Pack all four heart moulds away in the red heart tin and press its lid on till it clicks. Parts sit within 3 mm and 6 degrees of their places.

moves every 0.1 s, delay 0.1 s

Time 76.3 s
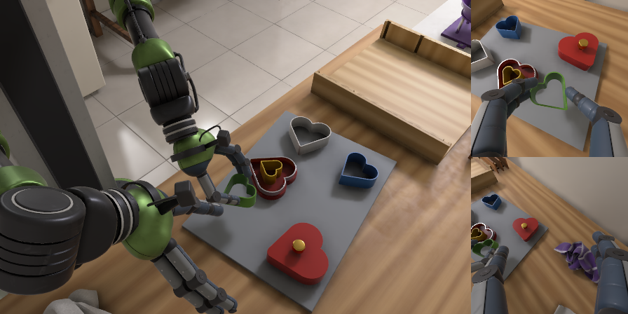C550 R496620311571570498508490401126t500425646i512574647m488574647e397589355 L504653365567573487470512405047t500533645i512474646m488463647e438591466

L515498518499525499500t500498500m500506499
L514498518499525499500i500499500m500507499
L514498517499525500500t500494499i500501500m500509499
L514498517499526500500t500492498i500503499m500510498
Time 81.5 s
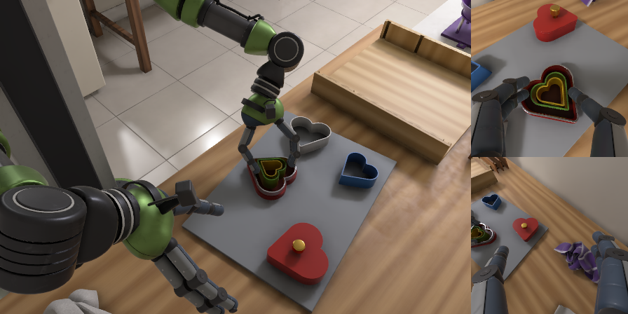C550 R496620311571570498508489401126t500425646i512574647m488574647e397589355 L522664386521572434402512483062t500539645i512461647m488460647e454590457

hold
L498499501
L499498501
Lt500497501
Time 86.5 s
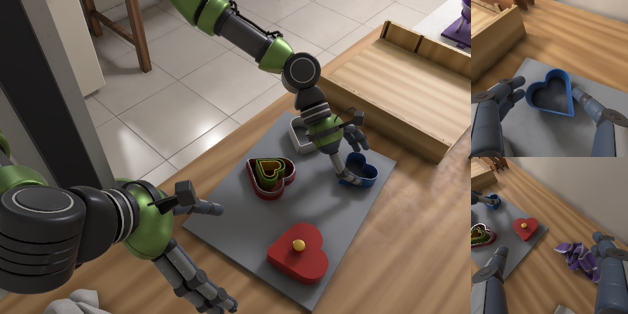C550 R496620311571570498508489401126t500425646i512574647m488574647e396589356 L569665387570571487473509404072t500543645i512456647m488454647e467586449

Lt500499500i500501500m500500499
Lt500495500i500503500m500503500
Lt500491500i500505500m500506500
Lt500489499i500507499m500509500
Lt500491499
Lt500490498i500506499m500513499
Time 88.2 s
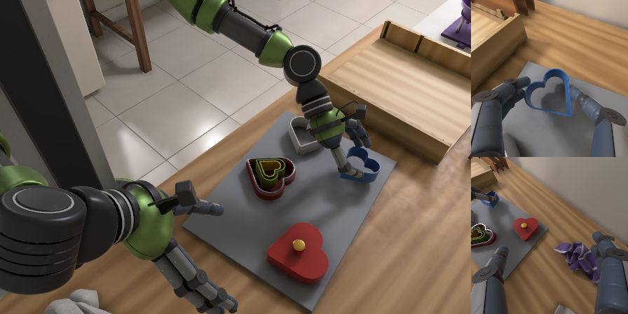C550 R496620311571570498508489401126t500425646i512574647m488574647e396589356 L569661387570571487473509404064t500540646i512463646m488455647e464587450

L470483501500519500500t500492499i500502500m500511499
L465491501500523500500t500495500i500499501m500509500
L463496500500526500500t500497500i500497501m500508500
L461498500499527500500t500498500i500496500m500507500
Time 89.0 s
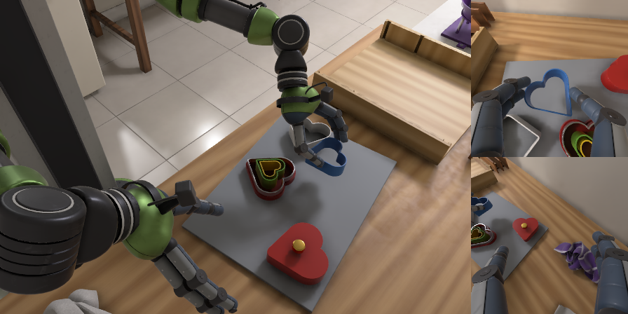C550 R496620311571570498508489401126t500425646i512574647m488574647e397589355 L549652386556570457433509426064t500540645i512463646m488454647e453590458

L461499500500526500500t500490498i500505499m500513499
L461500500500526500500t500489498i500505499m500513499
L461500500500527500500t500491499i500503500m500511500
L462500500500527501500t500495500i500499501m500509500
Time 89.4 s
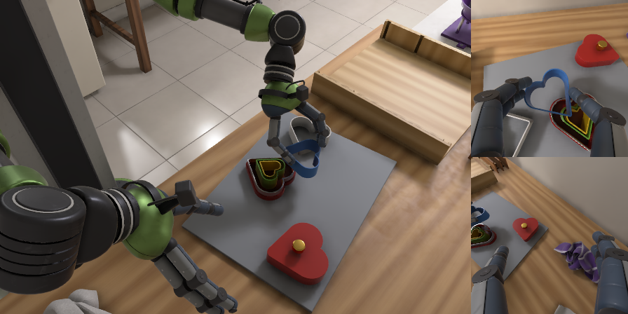C550 R496620311571570498508489401126t500425646i512574647m488574647e397589355 L536652386542570443415509448061t500538645i512466646m488454647e450590459

L465500500500525501500t500497500i500497501m500508500
L469502500500522501500i500497500m500508500
L477503500500515500500t500498500i500497500m500507500
L486504500500509500500t500498500i500497500m500506500
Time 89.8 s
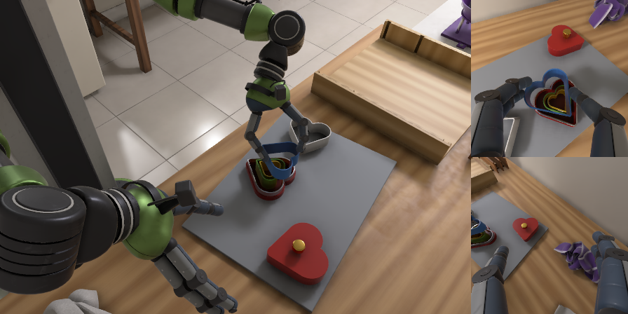C550 R496620311571570498508489401126t500425646i512574647m488574647e397589355 L526652386527570434405509471062t500539645i512465647m488454647e450590459

Lt500497500i500498500m500507500
L497502501t500494500i500501500m500511500
L499501501500501500500t500491499i500505500m500513499
Lt500489498m500514499
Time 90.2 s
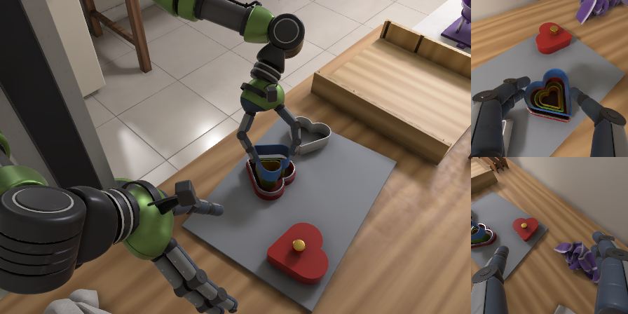C550 R496620311571570498508489401126t500425646i512574647m488574647e397589355 L522654385520571432402509481064t500540646i512462646m488455647e451590459

Lt500490498m500513499
Lt500493499i500500499m500510499
Lt500496500i500498500m500509500
Lt500497500i500496500m500508500
Lt500498500m500507500
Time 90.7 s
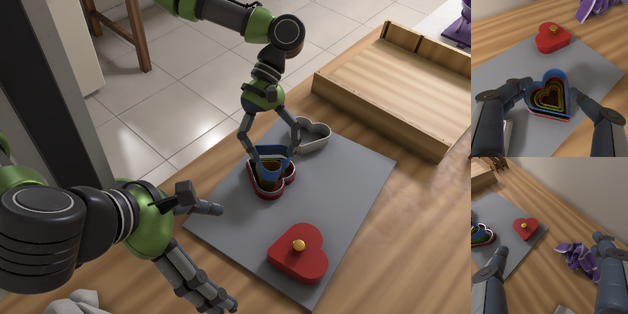C550 R496620311571570498508489401126t500425646i512574647m488574647e397589355 L522654385519571432402509481062t500538645i512466646m488454647e451590459

L499501500500500501500t500498500i500497500m500506500
L500504500499500502500
L500508500t500495499i500501500m500510499
L500513501t500492499i500504500m500512499
L500516501t500490499i500505500m500514499
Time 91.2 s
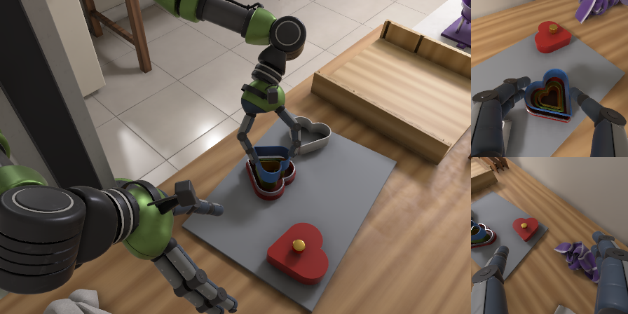C550 R496620311571570498508489401126t500425646i512574647m488574647e397589355 L522655385518570431402507481064t500540645i512463646m488454647e452590458

L499518501m500511500
L499518501t500493499i500500499m500509500
L499516501t500496500i500497500m500508500
L499511501t500497500m500507500
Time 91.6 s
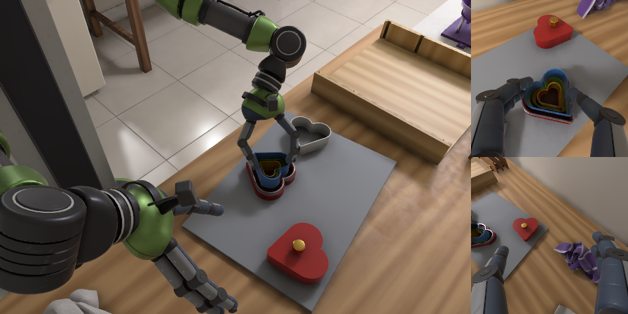C550 R496620311571570498508489401126t500425646i512574647m488574647e397589355 L522661385518570431402507481061t500538645i512467646m488454647e454590458

L499507500t500498500i500496501
Lt500498500m500506500
hold
Lt500495499i500501499m500511499
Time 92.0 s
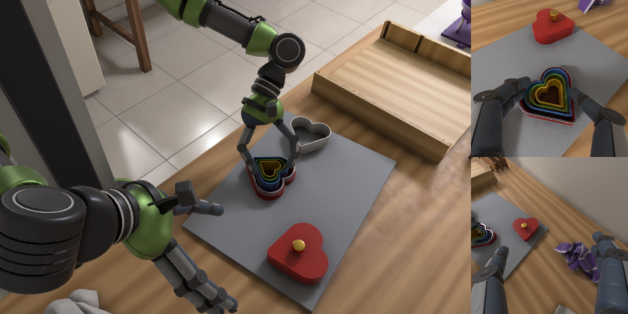C550 R496620311571570498508489401126t500425646i512574647m488574647e397589355 L522664385518570431402507481064t500539646i512463647m488454647e455590457

Lt500491498i500504499m500513499
Lt500489498i500505499m500514499
Lt500491499i500503500m500511500
Lt500495500i500501500m500508500
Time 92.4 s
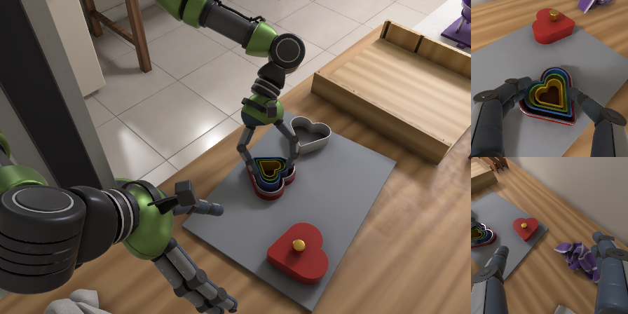C550 R496620311571570498508489401126t500425646i512574647m488574647e397589355 L522664385518570431402507481062t500539645i512466646m488455647e455590457

Lt500499500i500499500m500503500
Lt500501500i500497500m500499500
Lt500502500i500496500m500498500
Lt500503500i500495500m500497500
Lt500505500i500494500m500496500
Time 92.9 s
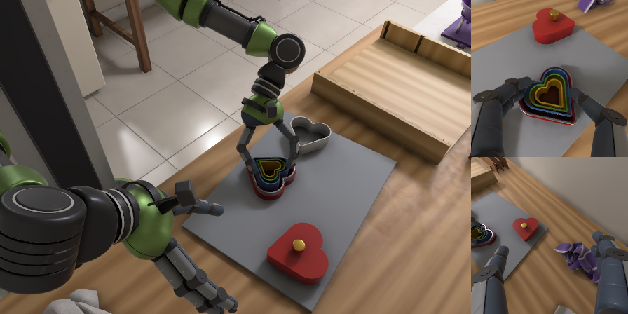C550 R496620311571570498508489401126t500425646i512574647m488574647e397589355 L522664385518570431402507481065t500541645i512464646m488452647e455590457

Lt500507500i500490500m500495500
Li500492501m500498500
Lm500502500
Lm500505500
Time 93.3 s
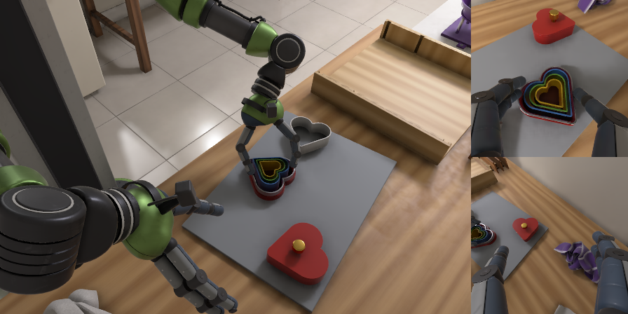C550 R496620311571570498508489401126t500425646i512574647m488574647e397589355 L522664385518570431402507481078t500547645i512455646m488449647e455590457

Lt500502500i500498500m500503500
L499499501i500498500
L499498501
hold
L500497501
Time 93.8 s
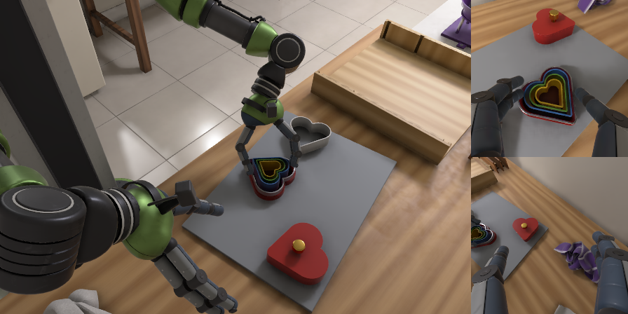C550 R496620311571570498508489401126t500425646i512574647m488574647e397589355 L522664385518570431402507481080t500549645i512452647m488452647e455590457

hold
hold
hold
L499496500
L499492501t500502500i500498500m500498500
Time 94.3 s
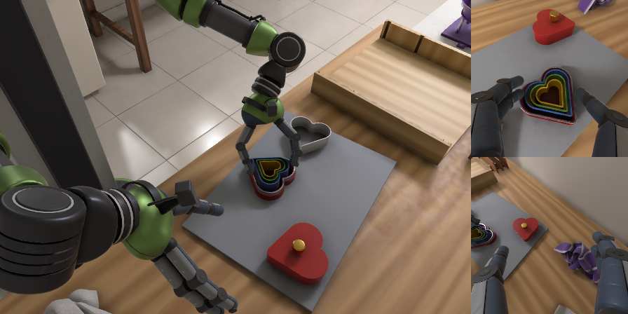C550 R496620311571570498508489401126t500425646i512574647m488574647e397589355 L522663385518570431402507481080t500549645i512452647m488452647e455590457

L499484502500498500500
L501479504500495500500t500504500i500496500m500496500
L503479507500488500500t500504500i500496500m500496500
L506483511500482500500i500496500m500496500
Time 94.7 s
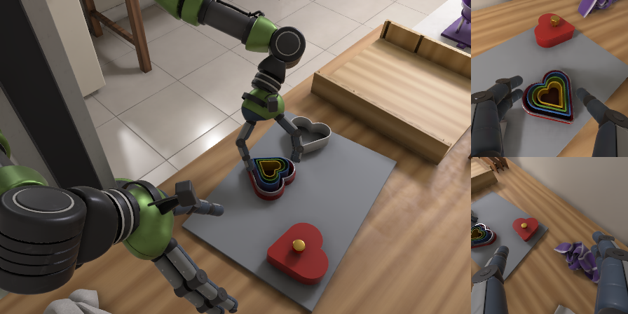C550 R496620311571570498508489401126t500425646i512574647m488574647e397589355 L522660386519570432402507480084t500551645i512450647m488450647e453590458

L508489513500477500500t500505500i500494500m500495500
L509494514501475500500i500496500
L509497515501474500500t500505500i500495500m500495500
L509499515500474500500
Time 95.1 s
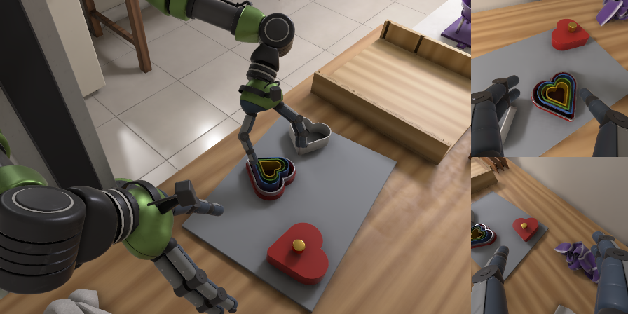C550 R496620311571570498508489401126t500425646i512574647m488574647e397589355 L525655389533571438409507459095t500556645i512445647m488445647e445591462

L510499515500473500500
L510499515500473500500
L510499515500473500500
L509499515500473499500
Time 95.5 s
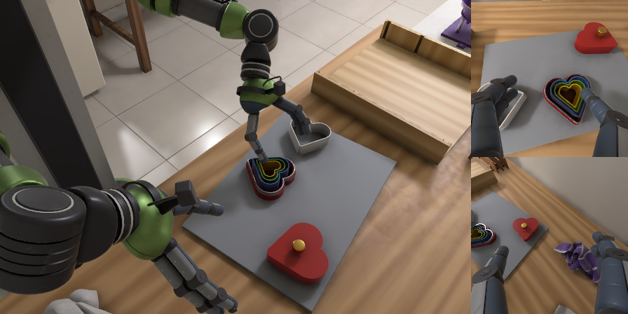C550 R496620311571570498508489401126t500425646i512574647m488574647e397589355 L528655394549572450424507435101t500559645i512442647m488442647e437591464

L510499515500474499500
L509499514501474500500
L511499514501474500500
L510499514500473500500
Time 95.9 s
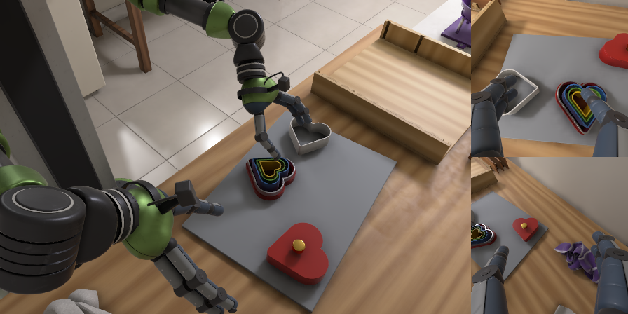C550 R496620311571570498508489401126t500425646i512574647m488574647e397589355 L532655398560572464443507418101t500559645i512442647m488442647e432591467

L511499514500473500500
L511499514500473500500
L511499515501474500500
L510499514501474500500
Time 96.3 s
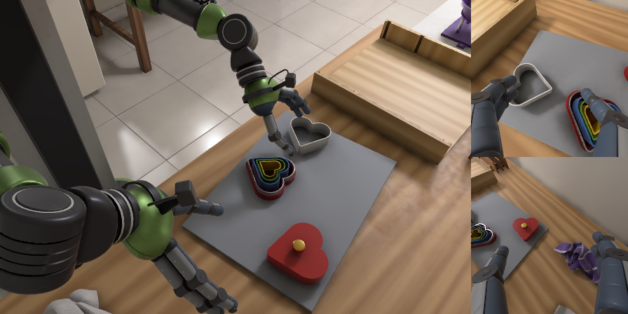C550 R496620311571570498508489401126t500425646i512574647m488574647e397589355 L536655404567573486472508404101t500559645i512442647m488442647e430591469

L511499514500474500500
L511499514500474500500
L511499513500473500500
L512499513500474500500
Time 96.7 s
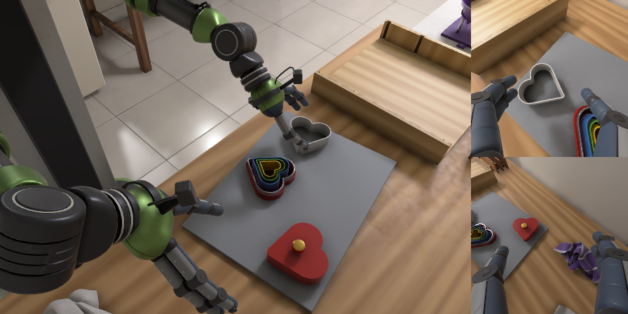C550 R496620311571570498508489401126t500425646i512574647m488574647e397589355 L539656408568573504497508400101t500559645i512442647m488442647e432591469

L511501512500475500500
L509503511500478500500
L507504508500484499500
L503505506
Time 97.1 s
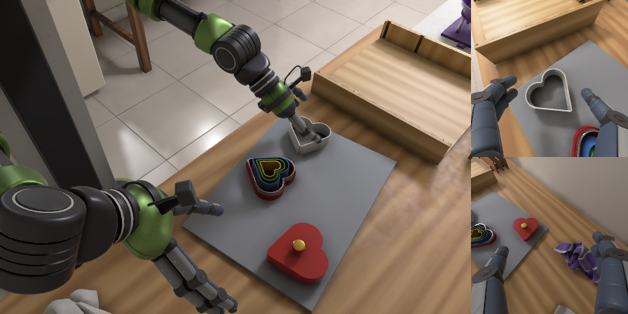C550 R496620311571570498508489401126t500425646i512574647m488574647e397589355 L543656413564573524527509404101t500559645i512442647m488442647e436591466

L501505503
hold
hold
hold
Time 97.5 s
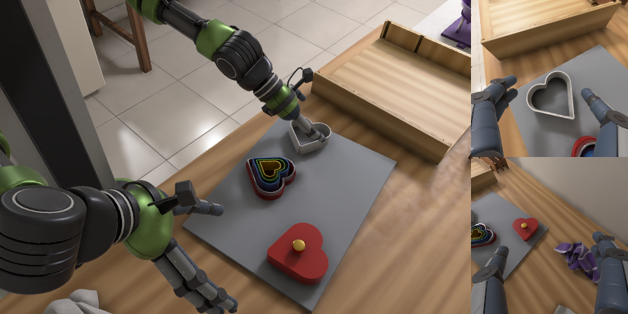C550 R496620311571570498508489401126t500425646i512574647m488574647e397589355 L544658414562573529534509406101t500559645i512442647m488442647e437591465

hold
L500500501
L499501501
L499505501
L499508500
L499512500
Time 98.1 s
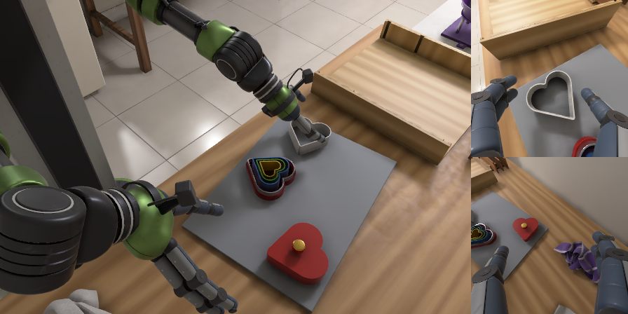C550 R496620311571570498508489401126t500425646i512574647m488574647e397589355 L544658414562573529534509406101t500559645i512442647m488442647e438591465

L499515500t500497500i500503500m500502500
L499515500t500496501i500502500
L499513501t500496500
L500509501t500496500i500504500m500504500
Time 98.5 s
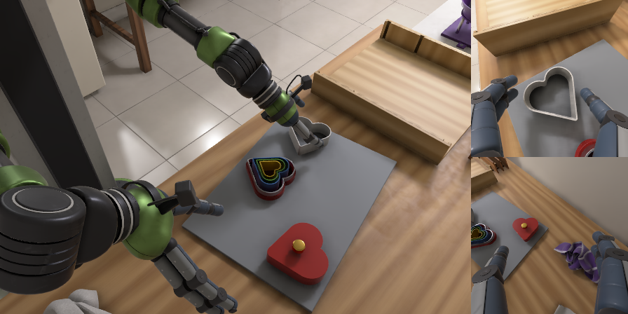C550 R496620311571570498508489401126t500425646i512574647m488574647e397589355 L544663414562573530534509406097t500557645i512443647m488443647e439591464

L500506501m500504500
Lt500499500i500501500m500501500
Lt500494500i500503500m500504500
Lt500498500i500501500m500501500
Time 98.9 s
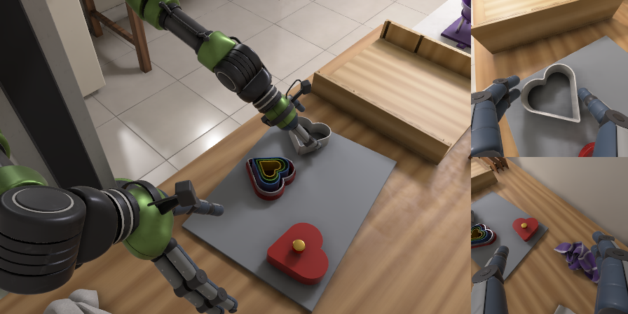C550 R496620311571570498508489401126t500425646i512574647m488574647e397589355 L544665414562573529534509406091t500554645i512446647m488446647e440591463

Lt500494500i500505500m500505500
Lt500501500m500499500
Li500504500
Lt500499500i500500499m500501500
Lt500493500i500502500m500505500
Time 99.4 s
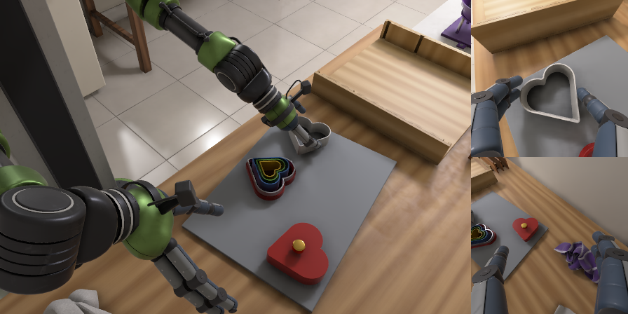C550 R496620311571570498508489401126t500425646i512574647m488574647e397589355 L544666414562573529534509406086t500552645i512451647m488446647e440591463

Lt500488500i500505500m500508500
Lt500487499i500508500m500510500
Li500506500m500511500
Lt500489499i500507500m500516500
Lt500492500i500504500m500514500
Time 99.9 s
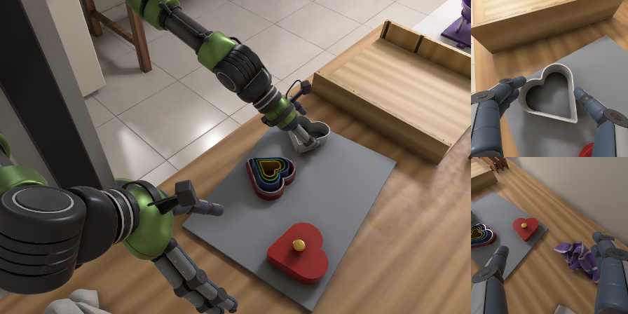C550 R496620311571570498508489401126t500425646i512574647m488574647e397589355 L544666414562573529534509406077t500546645i512457646m488446646e440591463

Lt500495500i500501500m500512500
Lt500496500i500497500m500510500
Lt500497500i500496500m500508500
L499499500t500498500i500496500m500507500
L499495500i500497500m500506501
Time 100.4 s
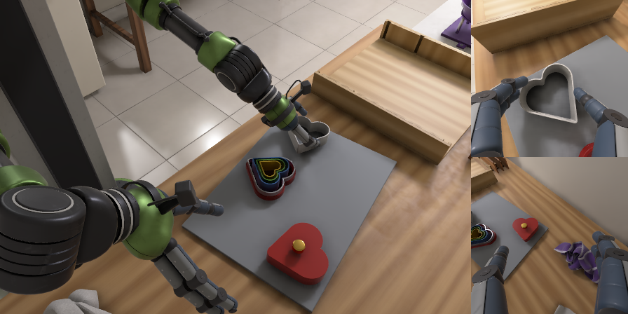C550 R496620311571570498508489401126t500425646i512574647m488574647e397589355 L544666414562573529534509406076t500546645i512458647m488447646e440591463

L499488500t500498501
L499476501i500498500
L498466500500501500500t500497500i500499500
L496465497500506500500t500493500i500502500m500509500
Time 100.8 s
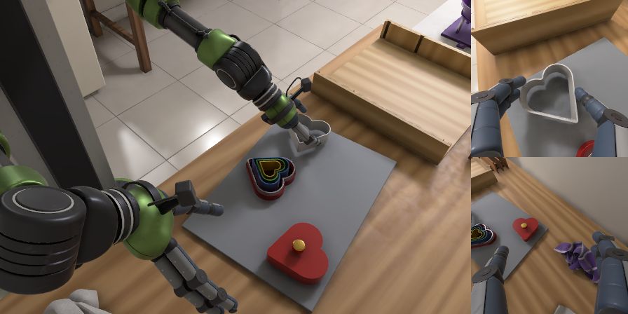C550 R496620311571570498508489401126t500425646i512574647m488574647e397589355 L544663414562573529534509406079t500548646i512456647m488447646e439591464

L493473494500512500500t500489499i500505500m500512500
L490484492500518500500t500487499i500507500m500515500
L489491489500522500500t500488499m500513500
L488496488500524500500t500493500i500501500m500511500
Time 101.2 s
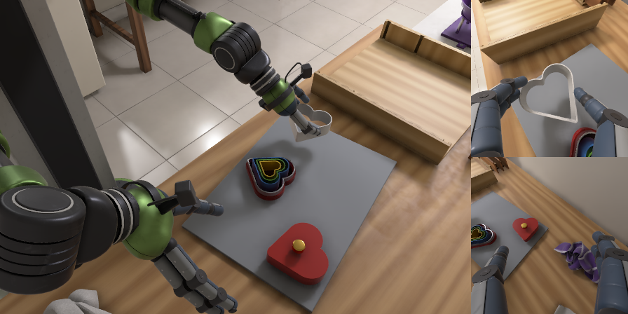C550 R496620311571570498508489401126t500425646i512574647m488574647e397589355 L543654413564573523525509403076t500546645i512459647m488447646e435591467

L489498487499525500500t500496500i500497500m500509500
L488499488499525500500t500497500i500496500m500508500
L489498487499526500500t500498500i500496500m500507500
L489498487499526499500i500496500
